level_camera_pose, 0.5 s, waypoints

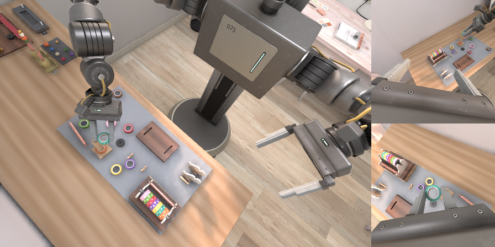R -158 594 209, 1 82 -58, -100 0 -3, 37. L 261 372 85, -72 64 -26, -11 27 96, 110. Camera 1566, 16 89 42, 98 -18 0
R460648302501582442400500497037 L565593271428564474489527596110

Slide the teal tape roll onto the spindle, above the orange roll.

R451651304496582443400500506034
